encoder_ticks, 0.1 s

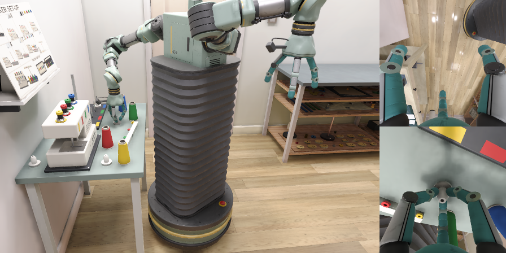R joints 41 64 -83 124 76 -85 -136, 302 -310 30, 0 0 -100, -70 -71 0, 17, tips 0 -17 146, 14 8 146, -13 8 147. L joints 107 24 65 110 24 127 86, 163 586 443, 0 0 -100, 0 -100 0, 142, tips 0 82 147, 71 -41 147, -71 -41 147. Torso joints 405. Base. Camera 930 957 698, -61 -65 -46, -74 67 3
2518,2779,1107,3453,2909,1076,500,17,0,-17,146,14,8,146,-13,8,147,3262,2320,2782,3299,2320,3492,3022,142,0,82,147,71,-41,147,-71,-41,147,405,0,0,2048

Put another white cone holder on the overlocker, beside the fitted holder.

2540,2811,1118,3475,2950,1064,528,1,0,-9,143,6,4,142,-3,2,141,3262,2320,2782,3299,2320,3492,3022,142,0,82,147,71,-41,147,-71,-41,147,405,0,0,2048
